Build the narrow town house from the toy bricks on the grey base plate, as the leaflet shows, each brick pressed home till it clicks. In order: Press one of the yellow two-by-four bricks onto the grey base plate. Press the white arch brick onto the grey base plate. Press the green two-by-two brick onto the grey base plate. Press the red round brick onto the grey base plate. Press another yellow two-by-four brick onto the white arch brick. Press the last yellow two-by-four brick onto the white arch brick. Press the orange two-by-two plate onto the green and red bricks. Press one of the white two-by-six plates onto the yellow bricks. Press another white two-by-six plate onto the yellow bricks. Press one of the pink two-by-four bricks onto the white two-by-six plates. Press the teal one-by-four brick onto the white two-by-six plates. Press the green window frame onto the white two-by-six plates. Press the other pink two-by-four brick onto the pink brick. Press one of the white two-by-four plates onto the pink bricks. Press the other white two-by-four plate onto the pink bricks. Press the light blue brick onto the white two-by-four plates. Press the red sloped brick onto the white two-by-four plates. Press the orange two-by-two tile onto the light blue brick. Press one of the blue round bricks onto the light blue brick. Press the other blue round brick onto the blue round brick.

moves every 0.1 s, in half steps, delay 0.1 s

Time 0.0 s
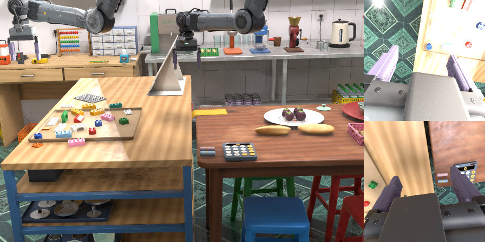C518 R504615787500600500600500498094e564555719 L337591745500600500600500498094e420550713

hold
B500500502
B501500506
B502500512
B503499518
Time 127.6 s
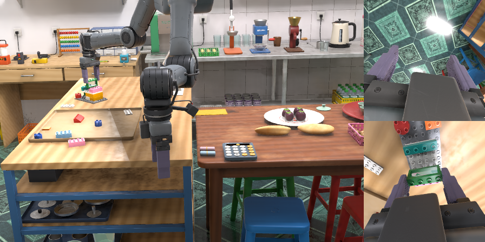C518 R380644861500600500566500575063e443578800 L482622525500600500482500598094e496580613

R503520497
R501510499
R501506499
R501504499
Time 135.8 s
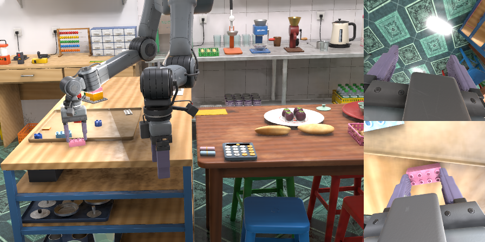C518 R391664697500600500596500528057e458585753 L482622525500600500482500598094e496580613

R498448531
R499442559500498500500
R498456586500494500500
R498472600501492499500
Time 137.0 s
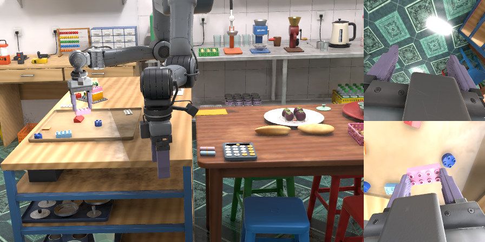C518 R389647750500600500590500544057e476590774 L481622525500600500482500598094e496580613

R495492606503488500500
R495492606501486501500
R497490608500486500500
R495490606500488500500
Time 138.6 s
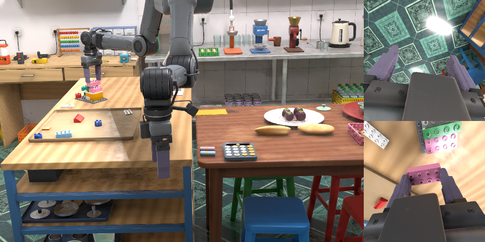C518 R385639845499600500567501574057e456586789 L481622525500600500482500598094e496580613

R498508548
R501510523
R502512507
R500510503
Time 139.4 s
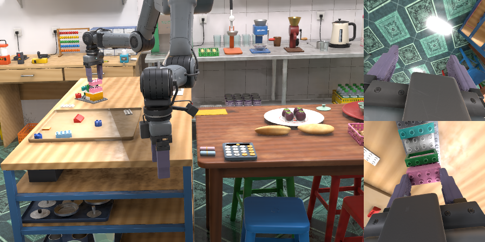C518 R385642857500600500567500575057e453583798 L482622525500600500482500598094e496580613

R497512500
R497522500
R499518501
R500510503
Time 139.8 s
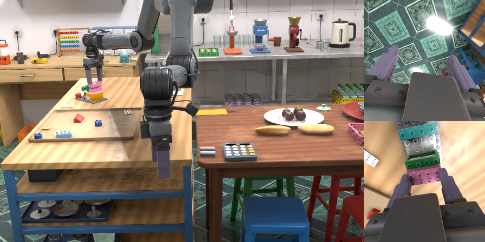C518 R385645857500600500567500575057e453583798 L482622525500600500482500598094e496580613

R499506501
hold
R501502499
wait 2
R499504499
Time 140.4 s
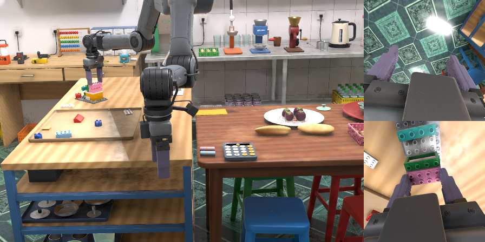C518 R385646857500600500567500575057e453583799 L481622525500600500482500598094e496580613

R501518496e502496510
R506532494e504498510
R508534494
hold
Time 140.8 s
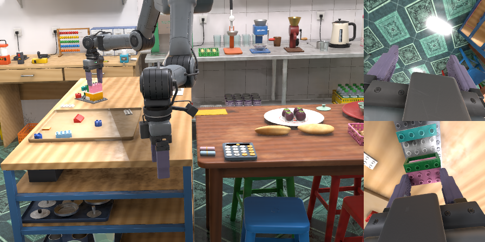C518 R385647857500600500567500575057e453582800 L481622526500600500482500598094e496580613

hold
R504514496
R501502499499500499510
R501498499499500499507
hold
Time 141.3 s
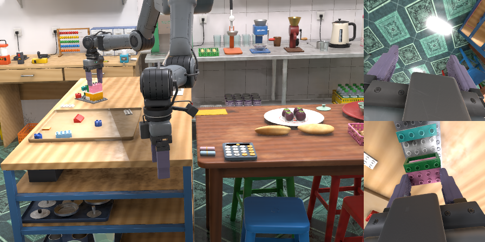C518 R385647857500600500567500575057e453582800 L481622525500600500482500598094e496580613

hold
hold
hold
R500498500
R499484499
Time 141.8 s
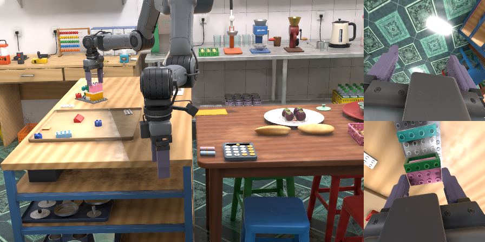C518 R385646857500600500567500575064e453582800 L482622525500600500482500598094e496580613

R493470496501498501472
R467468480501490501500
R441476460500482500500
R430494455500474500500
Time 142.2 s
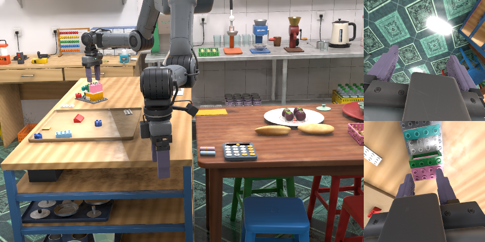C518 R382642855500600500564500577036e451582799 L482622525500600500482500598094e496580613

R432510455500468500500
R435520455500464500500
R432522455499462501500
R434526453499462501500
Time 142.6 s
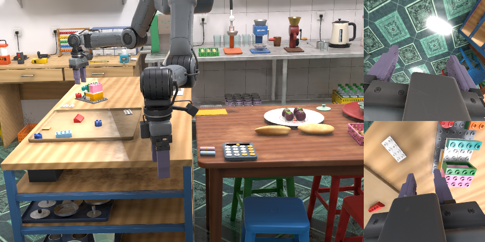C518 R367643845500600501544499590036e443579800 L482622525500600500482500598094e496580613

R438532458500464500500
R451550464500468500500
R464564477499472501500
R483560489499482501500
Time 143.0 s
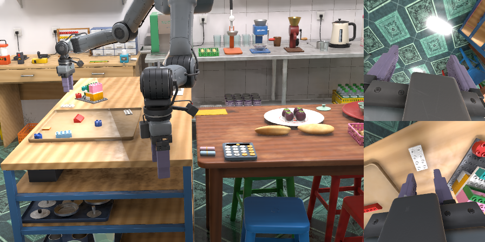C518 R354651836500600500518500598036e433571803 L481622525500600500482500598094e496580613

R494542497
R500522500501500501500
hold
hold
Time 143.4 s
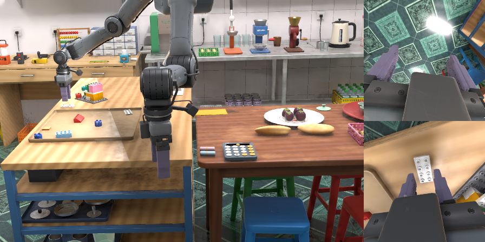C518 R351660834500600500511500599036e426565805 L481622525500600500482500598094e496580613

hold
hold
hold
R501516499500500500494
R500532500
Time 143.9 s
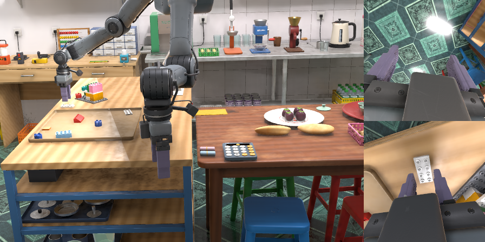C518 R351660834500600500511500599036e426566805 L482622525500600500482500598094e496580613

R496532504499502501500e452456495
R499524501e453454491
R506514494501498499500e472470492
Re490490496
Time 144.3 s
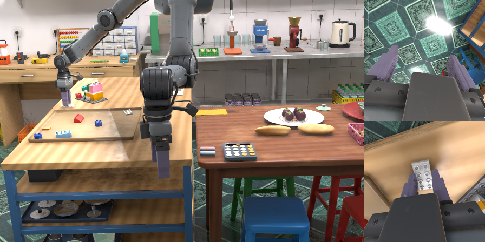C518 R351667834499600499512501599030e417557804 L481622526500600500482500598094e496580613

hold
R500500500500502500470
hold
R500500500500500500500
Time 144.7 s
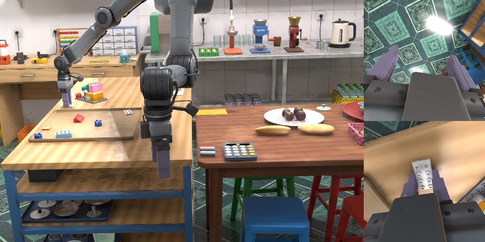C518 R352667834500600500511500599030e416556804 L482622525500600500482500598094e496580613

hold
hold
hold
R497498500e506508497
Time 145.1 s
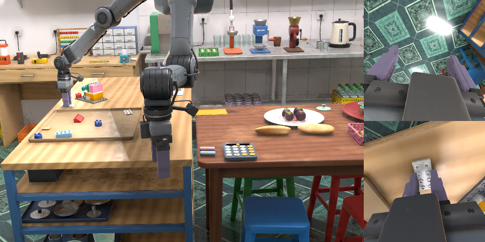C518 R352667834500600500511500599025e416556804 L482622525500600500482500598094e496580613

R497492500e531544485
R500482500e550564476
R506474500e550556479
R512456508500506500500
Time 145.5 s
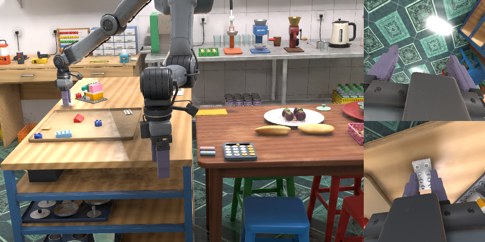C518 R352664834500600500511500599025e422564801 L482622525500600500482500598094e496580613

R522440518500514500500
R535438527500522500500
R545444534500530500500
R548450540499536499500
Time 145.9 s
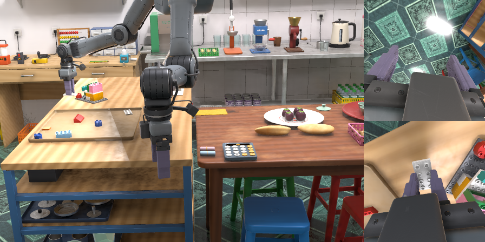C518 R357652839499600500524500597025e434574797 L482622525500600500482500598094e496580613

R549456541499536499500
R551458543501536499500
R553460543501536499500
R555464544499534499500
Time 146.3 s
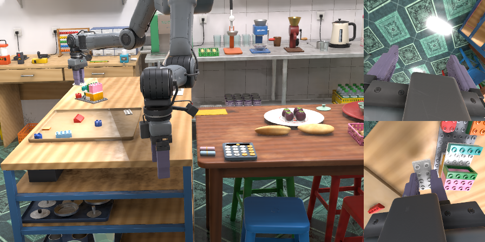C518 R368642848499600501549500587025e443579797 L482622525500600500482500598094e496580613

R555472547499534499500
R542494537500524500500
R523520519500510500500
R509528505
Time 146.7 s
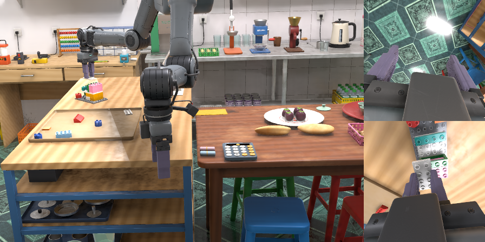C518 R379638856499600500566501575025e448581798 L482622526500600500482500598094e496580613

R501520501
R500510500
R500504500
hold
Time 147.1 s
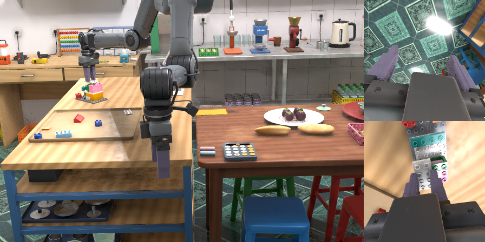C518 R379642857500600500566500575025e448581798 L482622525500600500482500598094e496580613

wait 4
R499500499
hold
hold
R500500500500502500500
hold
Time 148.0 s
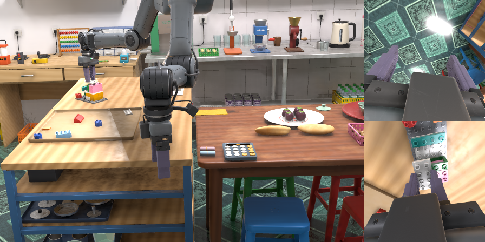C518 R379642856500600500566500575025e448581798 L482622525500600500482500598094e496580613

R500502500
R501506499503500500500
R504508498
R504508498
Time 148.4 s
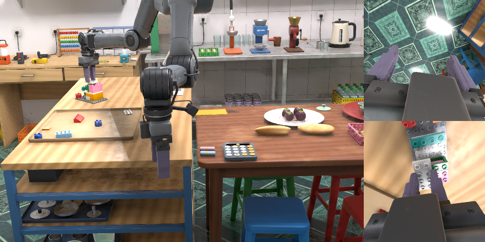C518 R379643856500600501567500574025e448581798 L481622525500600500482500598094e496580613

R500506500500502500500
R499506501
hold
hold
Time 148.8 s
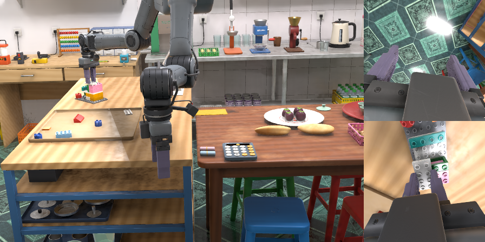C518 R380644856500600501568499574025e449582798 L482622525500600500482500598094e496580613

R501502499
R499502499
R499508499
R503522497501500501500
R507534496
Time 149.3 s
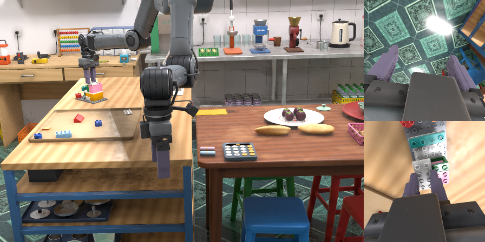C518 R379644856500600501568499574025e448581798 L481622526500600500482500598094e496580613

R508532494
R508530494500500500500
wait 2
R504514496
R501502499499500499510
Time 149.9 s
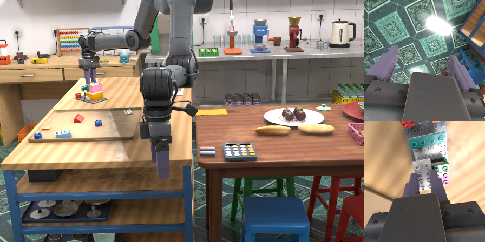C518 R379645856499600501568500574025e449582797 L481622526500600500482500598094e496580613

R501498499499500499507
hold
hold
R500498500
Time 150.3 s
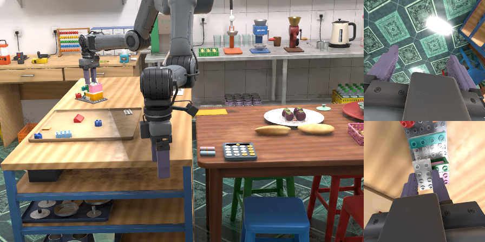C518 R380645856499600501567500574035e449582797 L482622525500600500482500598094e496581613

R500488500
R500478500499500499500
R500474500
R499474501
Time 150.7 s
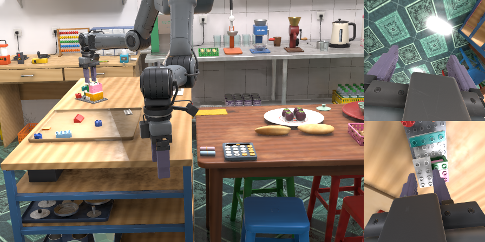C518 R380642856500600500567500574032e449582798 L482622525500600500482500598094e496580613

R500486500
hold
R500500500
hold
B500500499
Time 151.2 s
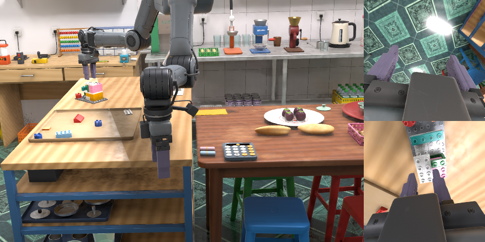C518 R380639856500600500567500574032e449582798 L482622525500600500482500598094e496580613

B500500489
B500501472
B500501456
B500501447
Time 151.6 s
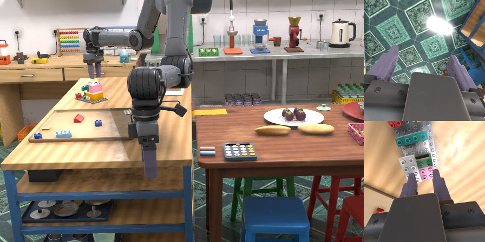C518 R388639862500600500572500570032e452582800 L471622526500600500488500599094e492580613

B500501448
B500501459
B500500477
hold
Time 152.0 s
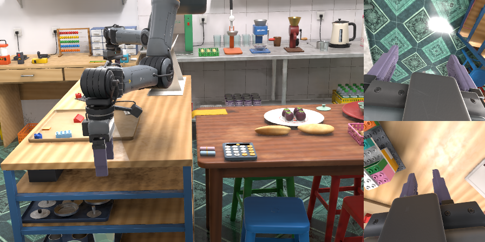C518 R410639877500600500581500559032e465582805 L445622532500600500502500600094e477580615

hold
hold
hold
hold
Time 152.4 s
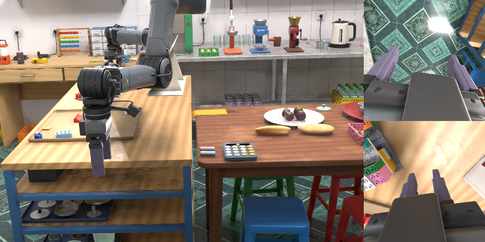C518 R410639877500600500581500559032e466582806 L444622532500600500502500600094e476580616

R503492489500500500536
R508486472500498500500
R517494442500490500500
R524506417500480500500
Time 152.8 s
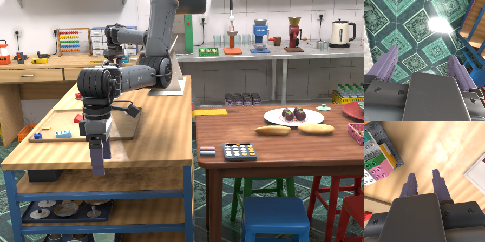C518 R411637872500600501580500560032e468583804 L444622532500600500502500600094e476580616

R525514410500470500500
R521514417499464499500
R519514425499462499500
R519514425500462500500
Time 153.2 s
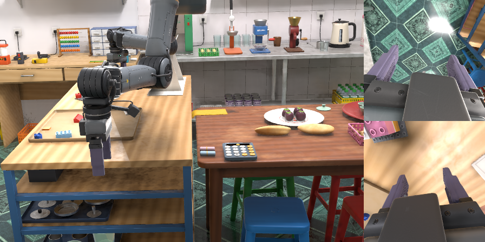C518 R416639854500600500564500577068e479588791 L444622532500600500502500600094e476580616

R522516422500462500500
R521516423499462499500
R521516426499464499500
R521514426499464501500
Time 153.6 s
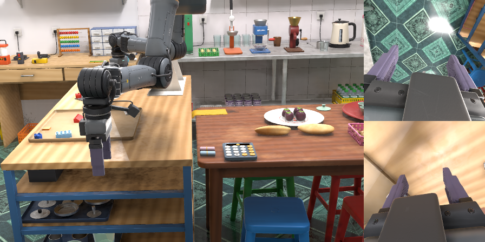C518 R421643837500600500539499592068e489590779 L444622532500600500502500600094e476580616

R521514423499462501500
R521516423500462500500
R521516423500462500500
R521514423500462500500
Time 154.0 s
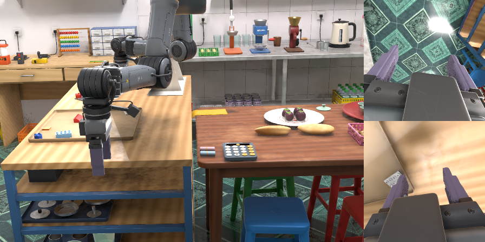C518 R425646820500600501511499599068e499590770 L444622532500600500502500600094e476580616

R519514425499462499500
R521518426499464499500
R519532425499470501500
R521546429499476501500
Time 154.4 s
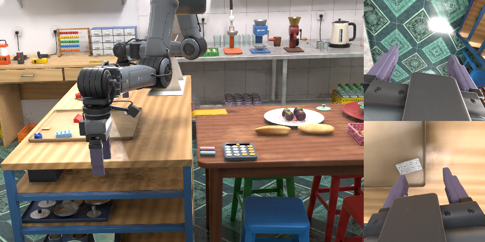C518 R430650803500600500482500598068e511587766 L444622532500600500502500600094e476580616

R513548454500486500500
R504540484500494500500
R499522499
hold
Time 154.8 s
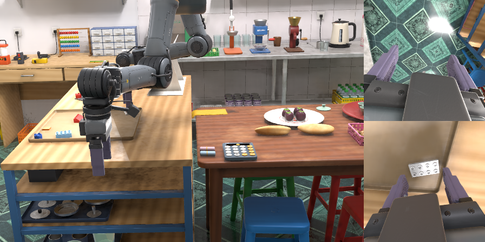C518 R432659795500600500473500596068e518586770 L444622532500600500502500600094e476580616

R500500500
hold
hold
hold
R487510493
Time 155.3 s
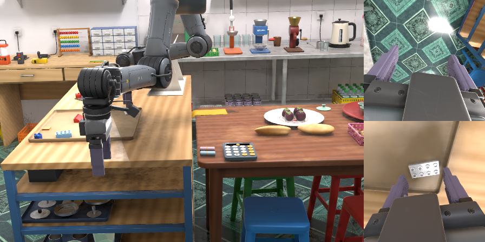C518 R432659795500600500473500596068e517586770 L444622532500600500502500600094e476580616

R476518488500502500500
R481520491
R494520497
R501520501
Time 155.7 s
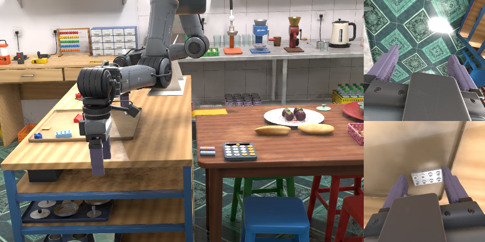C518 R429663793500600500474500597068e515587772 L444622532500600500502500600094e476580616

R500516500
R501510499
R503504494
R507500490
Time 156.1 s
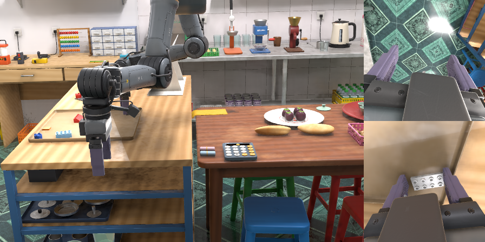C518 R429666793500600500474500597068e514587773 L444622532500600500502500600094e476580616

R508500486
R507500490
hold
hold
